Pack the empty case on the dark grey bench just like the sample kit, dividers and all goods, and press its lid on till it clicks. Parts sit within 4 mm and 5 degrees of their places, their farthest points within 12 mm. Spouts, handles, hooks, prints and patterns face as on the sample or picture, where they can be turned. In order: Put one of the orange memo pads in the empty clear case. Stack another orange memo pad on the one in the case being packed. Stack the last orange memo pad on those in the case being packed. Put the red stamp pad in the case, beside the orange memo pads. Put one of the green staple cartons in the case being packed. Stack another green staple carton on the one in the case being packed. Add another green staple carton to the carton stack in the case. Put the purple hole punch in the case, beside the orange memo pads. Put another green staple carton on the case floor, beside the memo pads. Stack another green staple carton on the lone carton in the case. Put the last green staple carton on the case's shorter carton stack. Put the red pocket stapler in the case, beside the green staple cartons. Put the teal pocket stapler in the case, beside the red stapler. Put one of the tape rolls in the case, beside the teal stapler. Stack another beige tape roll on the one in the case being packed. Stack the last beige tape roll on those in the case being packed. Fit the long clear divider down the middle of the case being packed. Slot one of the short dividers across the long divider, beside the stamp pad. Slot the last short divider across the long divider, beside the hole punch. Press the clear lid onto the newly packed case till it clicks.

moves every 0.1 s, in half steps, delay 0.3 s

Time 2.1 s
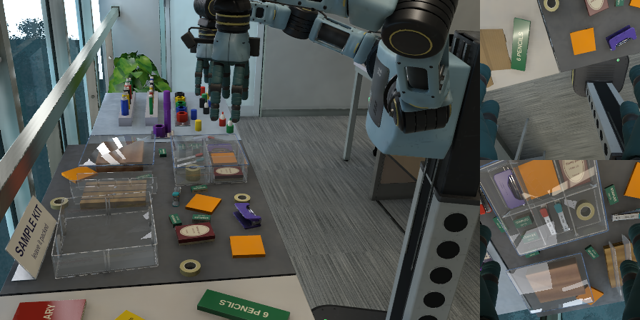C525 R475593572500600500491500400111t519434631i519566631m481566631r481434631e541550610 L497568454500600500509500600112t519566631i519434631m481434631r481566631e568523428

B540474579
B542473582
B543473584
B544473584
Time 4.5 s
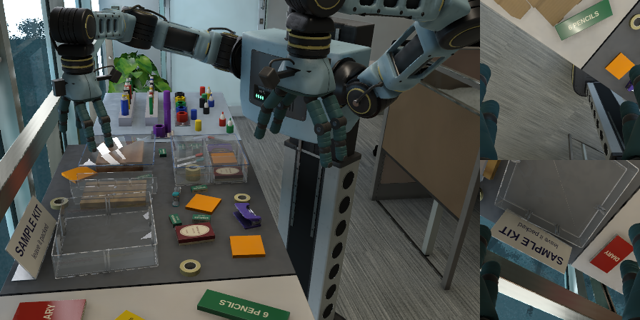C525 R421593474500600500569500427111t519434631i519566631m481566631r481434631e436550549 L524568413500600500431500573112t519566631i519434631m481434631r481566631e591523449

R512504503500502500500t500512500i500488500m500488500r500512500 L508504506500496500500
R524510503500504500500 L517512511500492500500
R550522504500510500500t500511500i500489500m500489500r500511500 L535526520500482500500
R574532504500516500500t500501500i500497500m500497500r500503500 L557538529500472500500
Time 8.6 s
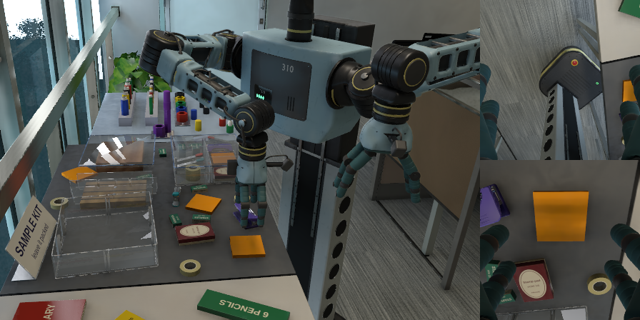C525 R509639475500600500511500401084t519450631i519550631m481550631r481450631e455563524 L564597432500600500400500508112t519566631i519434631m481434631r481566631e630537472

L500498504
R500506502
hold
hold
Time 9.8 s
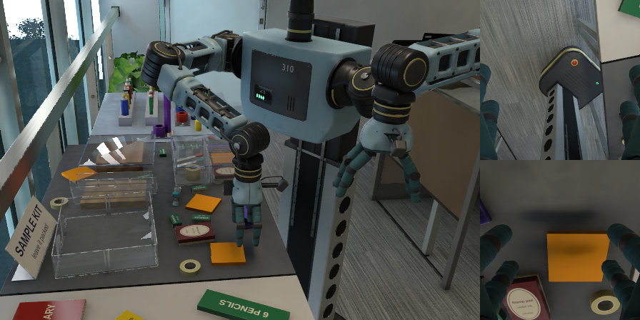C525 R506649473500600500510500401079t519452631i519547631m481547631r481453631e455567524 L564597432500600500400500508112t519566631i519434631m481434631r481566631e630537471

hold
hold
hold
hold
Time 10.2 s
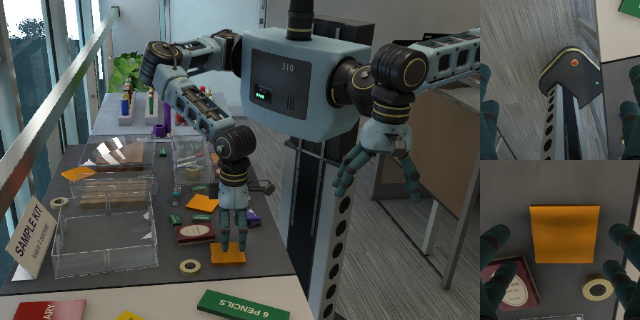C525 R499648468500600501509501400082t519451631i519549631m481549631r481451631e454568525 L564597432500600500400500508112t519566631i519434631m481434631r481566631e630537472

R510500502498500500500t500499500i500502500m500502500r500498500
R516500503
R516500503
hold
hold
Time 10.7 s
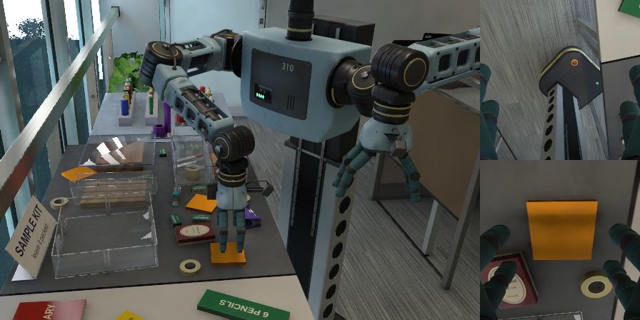C525 R500648468500600500509500400083t519450631i519550631m481550631r481450631e454568524 L564597432500600500400500508112t519566631i519434631m481434631r481566631e630537472

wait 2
R502508502
R502520502
R502540500
R502552500
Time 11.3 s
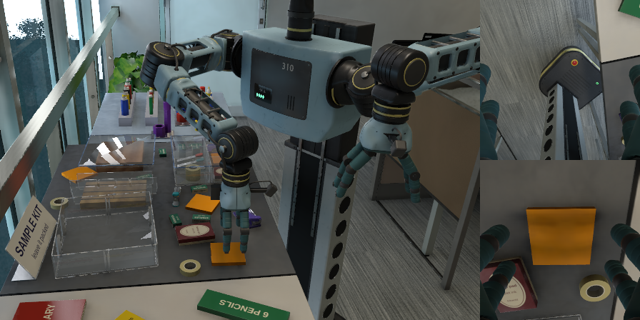C525 R501649468500600500509500400084t519450631i519551631m481551631r481449631e455568524 L564597432500600500400500508112t519566631i519434631m481434631r481566631e630537471

R502550500
R502540502
R500530502
R500520502e506508496
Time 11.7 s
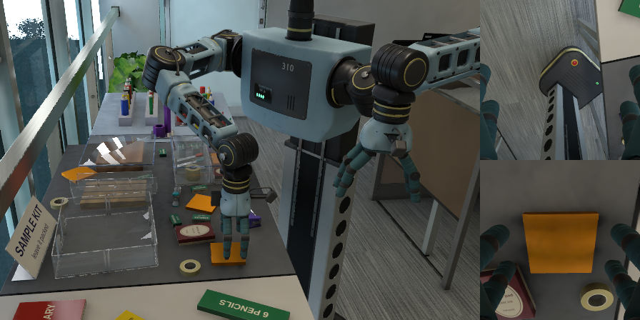C525 R501655468500600500509500400084t519450631i519551631m481551631r481449631e456572523 L564597432500600500400500508112t519566631i519434631m481434631r481566631e630537472

R500512502e504500498
hold
hold
hold
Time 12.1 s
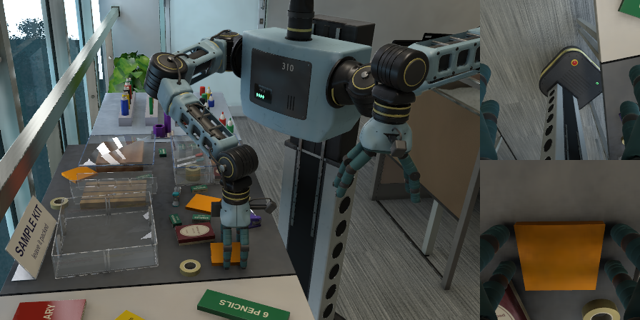C525 R501660468500600500509500400084t519450631i519551631m481551631r481449631e457574523 L564598432500600500400500508112t519566631i519434631m481434631r481566631e630537472

Rt500499500
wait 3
R500500502
hold
hold
Rt500505500i500495500m500496500r500505500
hold
Rm500496500
Rt500505500i500495500m500495500r500505500
Rt500505500i500495500m500495500r500505500
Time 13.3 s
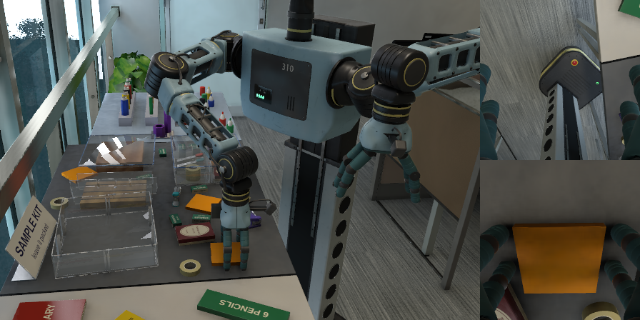C525 R501660468500600500509500400082t519451631i519550631m481549631r481451631e458574522 L564597432500600500400500508112t519566631i519434631m481434631r481566631e630537472

Rt500505500i500495500m500495500r500505500
Rt500501500i500495500m500495500r500505500
Rt500502500i500497500m500498500r500502500
Rt500506500i500492500m500492500r500508500
Rt500510500i500487500m500487500r500513500
R500494504t500511500i500485500m500485500r500515500
R500484504
R500464502
R500440502
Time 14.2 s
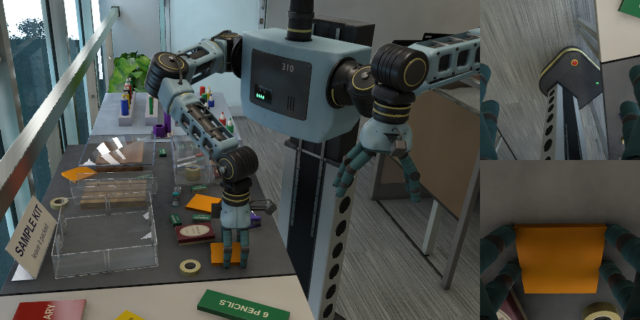C525 R501660468500600500509500400071t519457631i519544631m481544631r481456631e458574522 L564597432500600500400500508112t519566631i519434631m481434631r481566631e630537471

R496424504
R490414504
R474422505
R452436508500498500500e469466524
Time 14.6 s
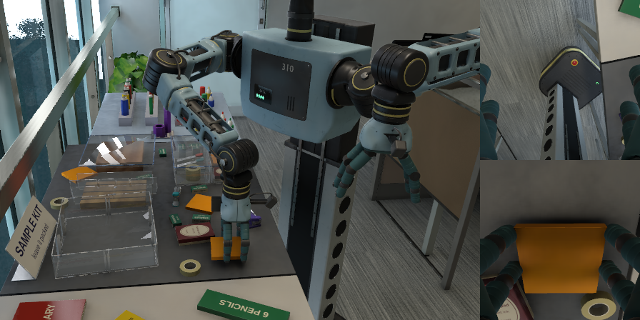C525 R501652468500600499509499400071t519457631i519544631m481544631r481457631e456570523 L564597432500600500400500508112t519566631i519434631m481434631r481566631e630537472

R425458508500496498500e458476534
R401478513500494498500e450482544
R377490514500494500500
R359496517502494500500
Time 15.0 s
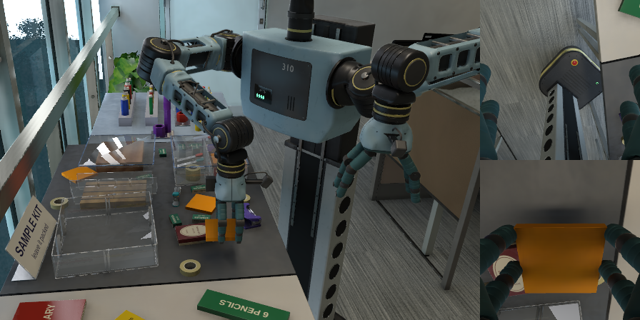C525 R495642468500600499510499400071t519457631i519544631m481544631r481457631e451564527 L564598432499600500400499508112t519566631i519434631m481434631r481566631e630537472

R345498516502492502500
R339500518500492502500
R337500518500492502500
R335500520500492500500e461508554
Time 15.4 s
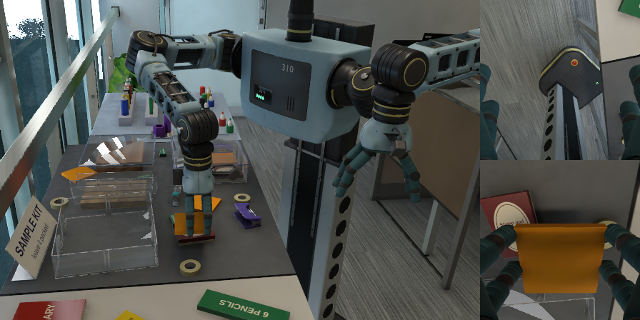C525 R474641470501600500514500401071t519457631i519544631m481544631r481457631e442563536 L564597432499600500400499508112t519566631i519434631m481434631r481566631e630537472

R335498518500492500500e470508547
R335498518500492502500e478506535
R345498518500492502500
R361498517500494502500
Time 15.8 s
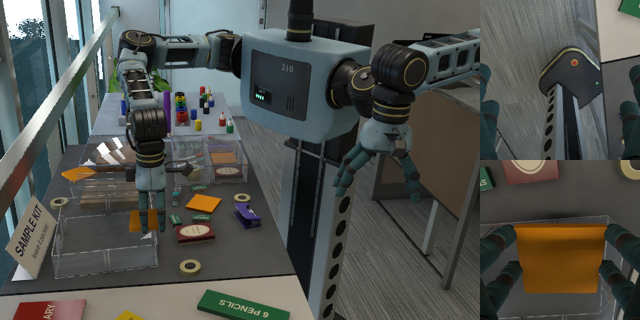C525 R449641473501600500518500402071t519457631i519544631m481544631r481457631e435565546 L564597432499600500400499508112t519566631i519434631m481434631r481566631e630537472

R383506514500494502500
R407516511
R435528509500496502500
R462534506
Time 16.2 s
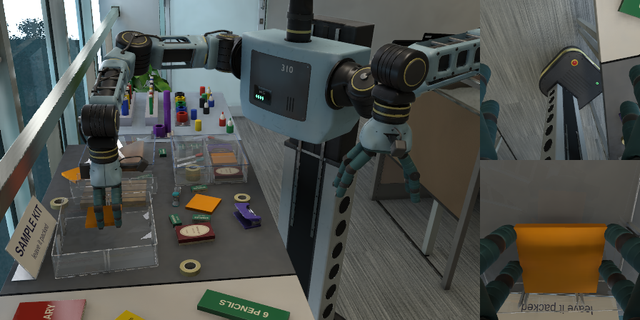C525 R426641475501600500522500402071t519457631i519544631m481544631r481457631e432567549 L564597432500600500400500508112t519566631i519434631m481434631r481566631e630538472

R482530503
hold
R498508502
hold
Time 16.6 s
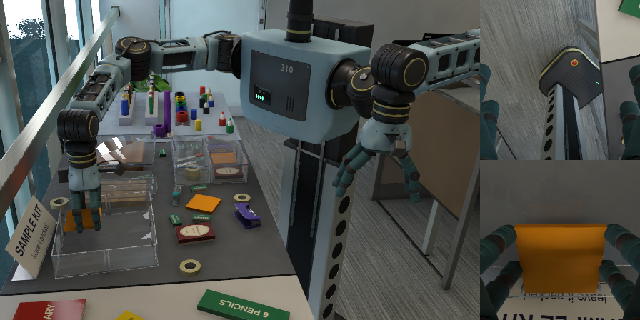C525 R417646476501600500524500403071t519457631i519544631m481544631r481457631e433571549 L564597432500600500400500508112t519566631i519434631m481434631r481566631e630538472

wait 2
R502506502
R502516502
R502534502
R502548502
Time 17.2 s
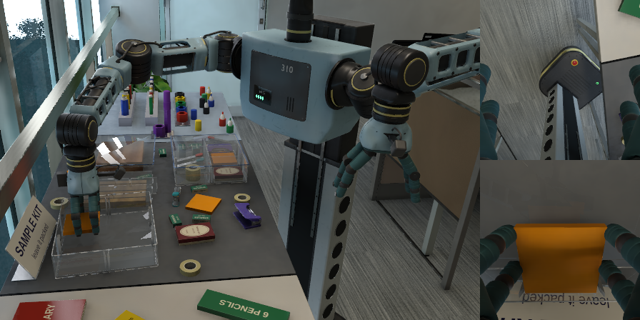C525 R417647476500600500524500403071t519457631i519544631m481544631r481457631e433572548 L564597432500600500400500508112t519566631i519434631m481434631r481566631e630538472

R502554502
R500550502
R502538504e506518490
R500526504e506508492
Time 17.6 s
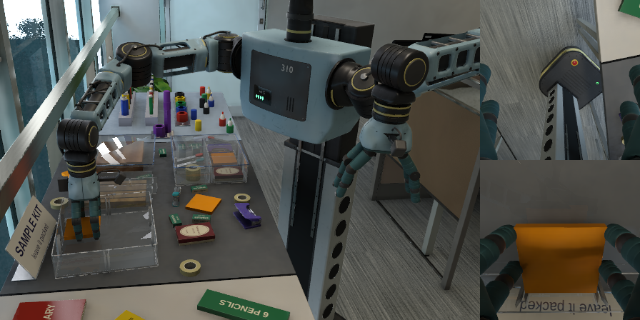C525 R417652476500600500524500403071t519457631i519544631m481544631r481457631e434575547 L564597432500600500400500508112t519566631i519434631m481434631r481566631e630538472

hold
hold
hold
hold
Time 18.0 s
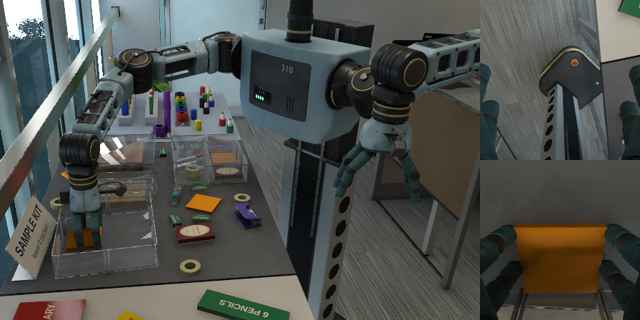C525 R417658476500600500524500403071t519457631i519544631m481544631r481457631e435577546 L564597432500600500400500508112t519566631i519434631m481434631r481566631e630537472

hold
Rt500505500i500492500m500493500r500507500
Rt500501500i500501500m500501500r500501500
Rt500498500i500502500m500502500r500498500
Rt500496500i500504500m500504500r500496500
Rt500495500i500503500m500503500r500495500
Rr500497500
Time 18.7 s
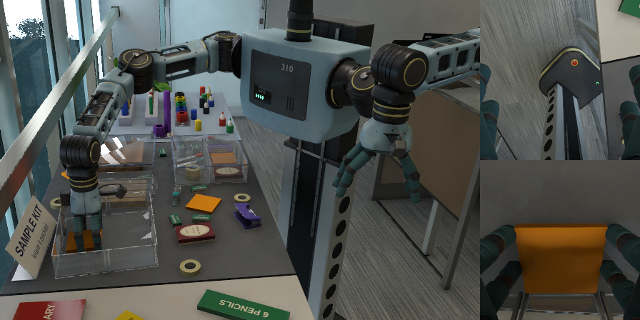C525 R417659476500600500524500403074t519456631i519546631m481546631r481456631e435577546 L564597432500600500400500508112t519566631i519434631m481434631r481566631e630537472

Ri500501500m500501500r500498500
hold
R500494502
R500484502
R502468502
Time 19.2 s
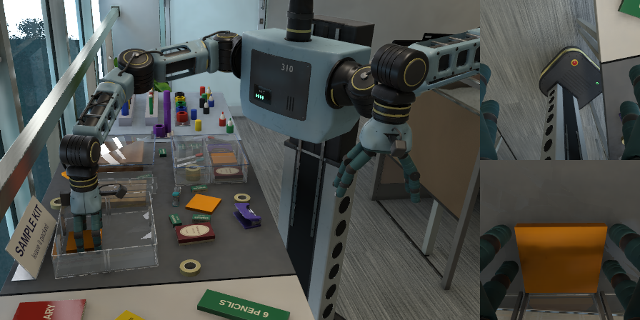C525 R417659476500600500524500403081t519452631i519549631m481549631r481452631e435577546 L564597432500600500400500508112t519566631i519434631m481434631r481566631e630537472

R502450504
R502442504
R500446504
R500462502
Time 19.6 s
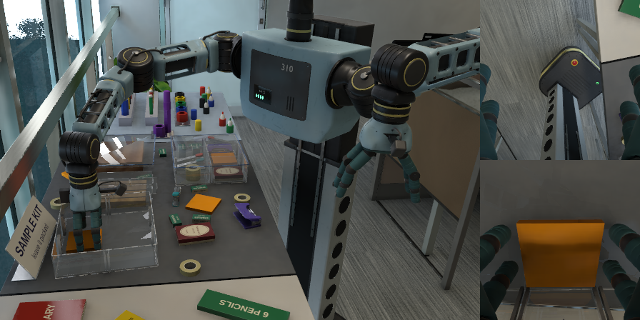C525 R417655476500600500524500403081t519451631i519549631m481549631r481452631e434575547 L564597432500600500400500508112t519566631i519434631m481434631r481566631e630537472

R500478502
hold
hold
hold
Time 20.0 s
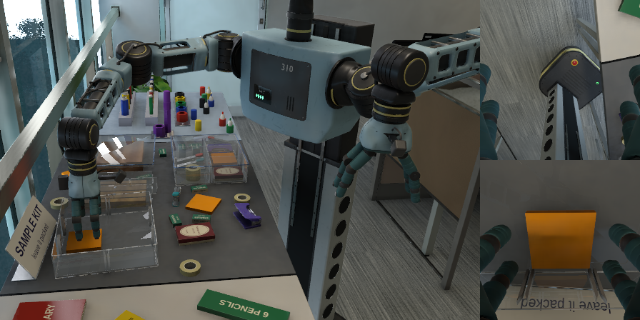C525 R417648476500600500524500403081t519451631i519549631m481549631r481452631e433572548 L564597432500600500400500508112t519566631i519434631m481434631r481566631e630537472

R500486504t500507500i500494500m500494500r500506500
R500472506t500513500i500488500m500488500r500512500
R499450518502500500500t500513500i500488500
R498438536t500512500i500488500m500489500r500511500
R497444560506502500500t500512500i500488500m500488500r500512500e479456551
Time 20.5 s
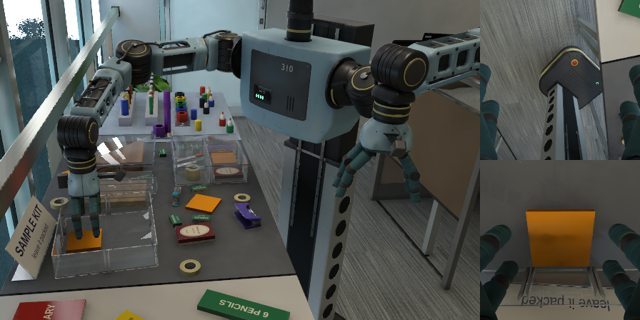C525 R417647476500600500524500403075t519455631i519546631m481546631r481454631e433571549 L564597432500600500400500508112t519566631i519434631m481434631r481566631e630537472

R494458584510502502500t500512500i500488500m500488500r500512500e475464563
R493478610514504503500t500505500i500489500m500489500r500511500e474470583
R492490632516504501500t500504500i500495500m500494500r500506500e473478595
R491498648518506501500t500501500m500498500r500502500e477484607
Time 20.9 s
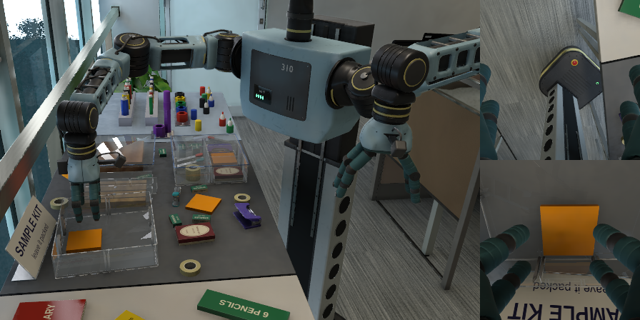C525 R417639481499600501523502403045t519471631i519532631m481532631r481468631e430565556 L564598432500600500400500508112t519566631i519434631m481434631r481566631e630537472

R490498658518506501500t500506499i500494498m500494498r500506498e482486613
R492500662520506503500t500501500i500499500m500499500r500501500e490490618
R492500664520506503500t500503500i500494499m500494499r500506499e498492618
R492502664520506503500t500498501i500501501m500501501r500499501
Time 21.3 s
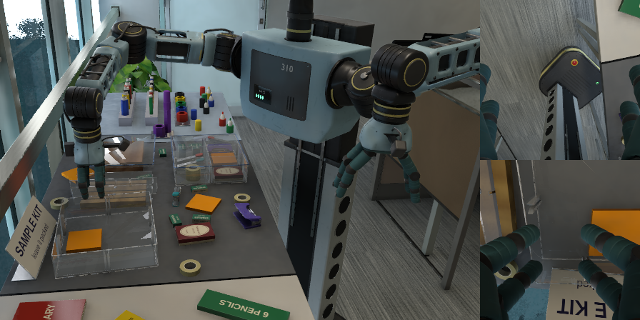C525 R415637501498600509521509403032t519476631i519525631m481525631r481475631e426562572 L564597432500600500400500508112t519566631i519434631m481434631r481566631e630537472

R490500662520506501500m500501500r500499500
R490502662520506501500
R492502660520506503500i500501500m500501500
R493502646520504503500
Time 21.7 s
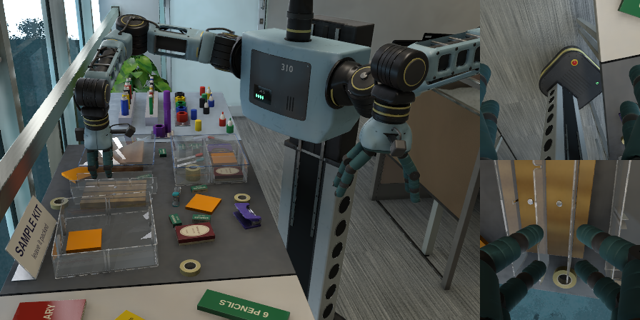C525 R414637527496598519518519403027t519478631i519522631m481522631r481479631e426561592 L564597432500600500400500508112t519566631i519434631m481434631r481566631e630537472

R496504628518504503500
R495516602514502503500
R496530580512502503500
R497540554508502500500
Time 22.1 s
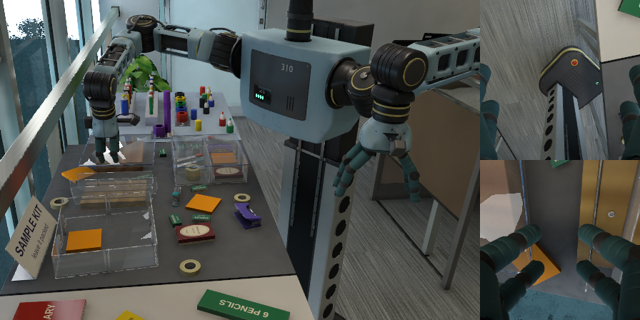C525 R412637551496596528515528405030t519477632i519523631m481523631r481477631e431565609 L564597432500600500400500508112t519566631i519434631m481434631r481566631e630537472

R501540530
R501528514
hold
hold
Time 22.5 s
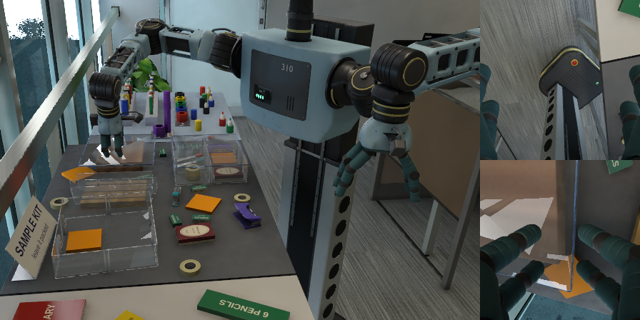C525 R411641563495594533513533407030t519477632i519523631m481523631r481477631e434568615 L564597432500600500400500508112t519566631i519434631m481434631r481566631e630537471

hold
hold
hold
hold
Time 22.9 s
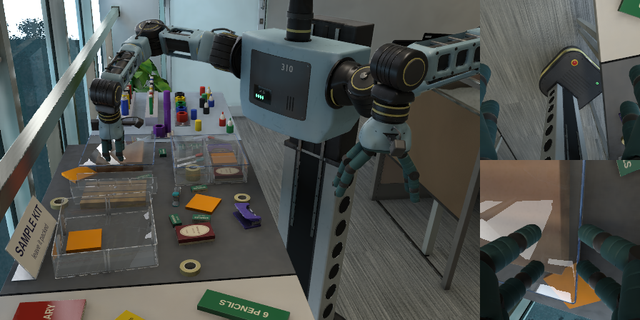C525 R411644564496594534513534407030t519477632i519523631m481523631r481477631e434569615 L564597432500600500400500508112t519566631i519434631m481434631r481566631e630537471

R502500500
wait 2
R504510500
R504524500
R504538500
R502542502e492514492
R500534510e498514500
R499520518e506512510
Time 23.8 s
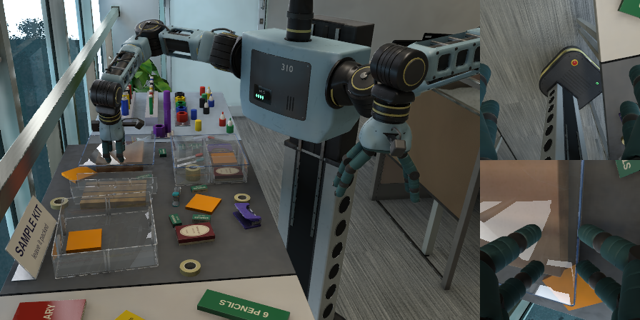C525 R412646564496594534513534407030t519477632i519523631m481523631r481477631e433569614 L564597432500600500400500508112t519566631i519434631m481434631r481566631e630537471

R499508526e511506517
R499502526e513504521
R499500522e511504517
Re506504508
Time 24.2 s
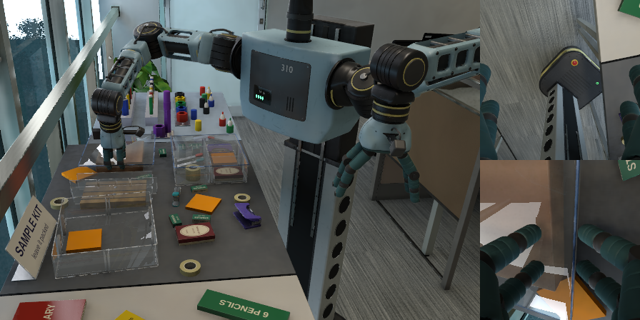C525 R412651565496594534513534407030t519477632i519523631m481523631r481477631e434571615 L564597432500600500400500508112t519566631i519434631m481434631r481566631e630538472

hold
hold
hold
R502496498
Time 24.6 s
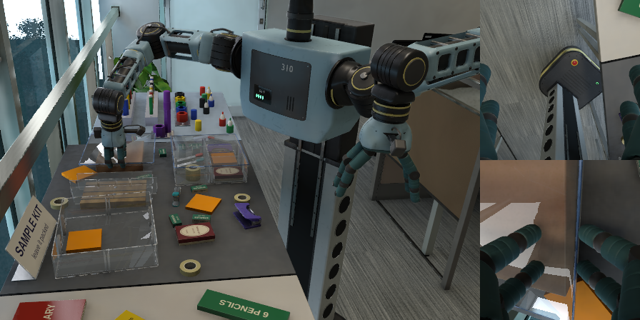C525 R411652568496594533513534407030t519477632i519523631m481523631r481477631e435571617 L564597432500600500400500508112t519566631i519434631m481434631r481566631e630537471

R502492494
R502480492
R502470494
R502466498
R502468500
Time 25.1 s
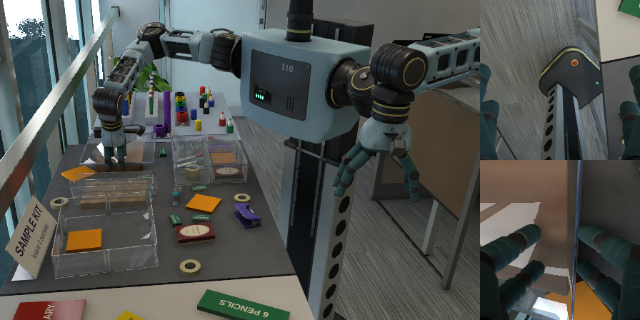C525 R411651568495594534513534407030t519477632i519523631m481523631r481477631e435571617 L564597432500600500400500508112t519566631i519434631m481434631r481566631e630537471

hold
hold
hold
hold
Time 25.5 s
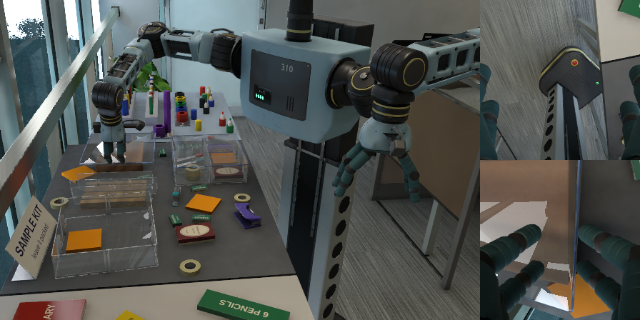C525 R411646567495594533513534407030t519477632i519523631m481523631r481477631e435571618 L564597432500600500400500508112t519566631i519434631m481434631r481566631e630537471

R498498500500498500500t500495499i500505500m500505500r500494500
R492498500498494498500t500483499i500517500m500517500r500482500
R486500497494488496500t500473500i500527500m500527500r500473500
R478502497492484494500t500478500
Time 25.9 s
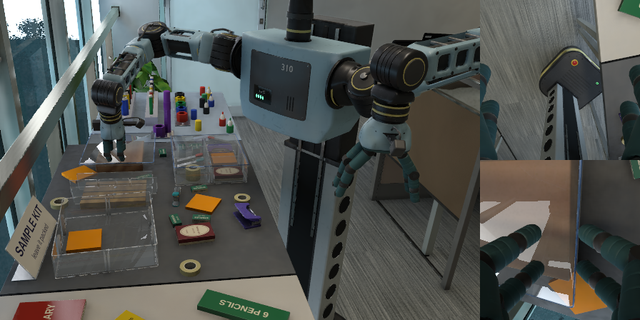C525 R411645567495594534513534407032t519476631i519524631m481524631r481476631e435570618 L564597432500600500400500508112t519566631i519434631m481434631r481566631e630537471

R472502497490478494500
R464502494488474491500
R456504492485468489500
R450504492483462489500
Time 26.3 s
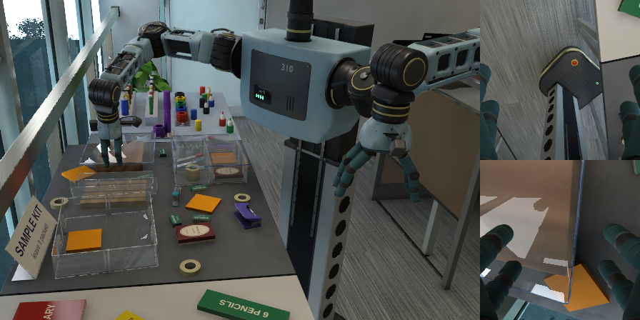C525 R408646566496595530521530407082t519450631i519548631m481548631r481452631e436570618 L564597432500600500400500508112t519566631i519434631m481434631r481566631e630537471

R444506491481458489500
R442504491481456489500
R440504489478456491500
R440504489478456493500
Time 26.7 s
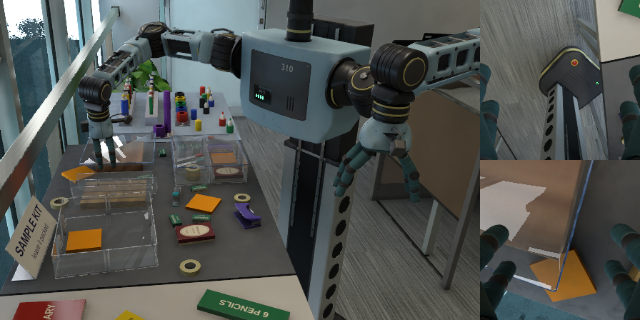C525 R401647564497598521540520411085t519449631i519550631m481550631r481450631e436571618 L564597432500600500400500508112t519566631i519434631m481434631r481566631e630537471

R446506489480458495500
R454504492482464495500
R462502492486470497500
R468502494488476499500
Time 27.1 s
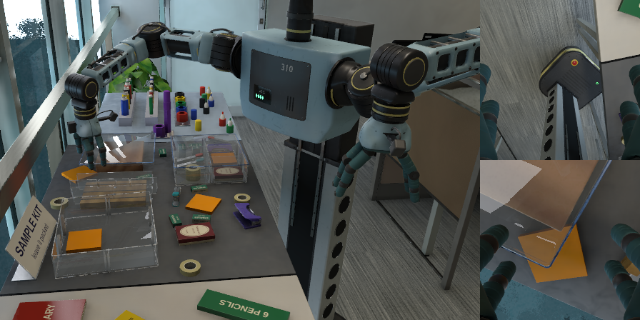C525 R391648562499600509561508421085t519449631i519551631m481550631r481450631e435571617 L564597432500600500400500508112t519566631i519434631m481434631r481566631e630537471

R476502497490480500500
R484502497492486500500
R490500500
R496498500498496500500
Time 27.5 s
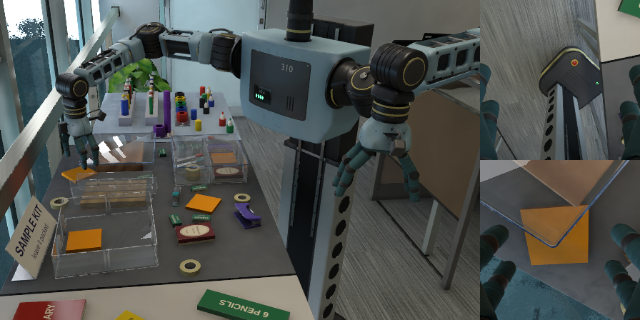C525 R386648561500600502573502431085t519449631i519551631m481550631r481450631e434571615 L564597432500600500400500508112t519566631i519434631m481434631r481566631e630537472

hold
hold
hold
R502512500
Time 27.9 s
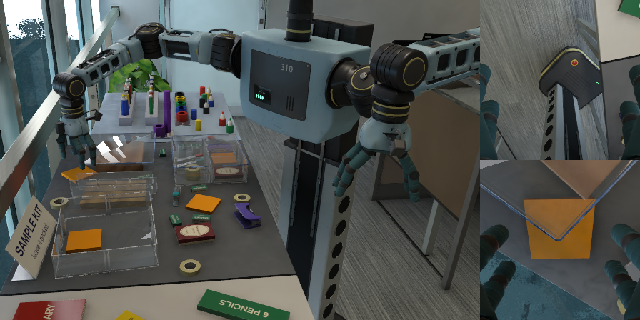C525 R384648561500600500575500434085t519449631i519551631m481550631r481450631e434571615 L564597432500600500400500508112t519566631i519434631m481434631r481566631e630537472

R502526500
R502546500
R502558500500498502500
R502556500
R502544500
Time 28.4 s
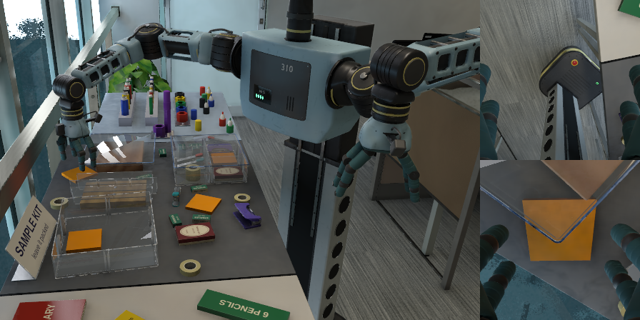C525 R384652561500600500575500434085t519449631i519551631m481550631r481450631e433571614 L564597432500600500400500508112t519566631i519434631m481434631r481566631e630537472

hold
R502510500
hold
hold
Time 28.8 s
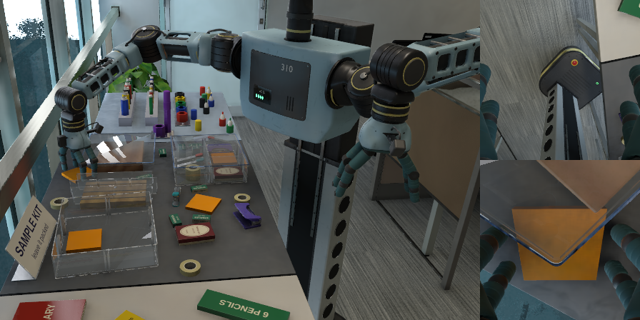C525 R384659561500600500576500435085t519449631i519551631m481550631r481450631e432573612 L564597432500600500400500508112t519566631i519434631m481434631r481566631e630537472

Rt500505500i500495500m500495500r500505500
hold
Rt500505500m500495500r500505500
Rt500505500i500495500m500495500r500505500
Rt500505500i500495500m500495500r500505500
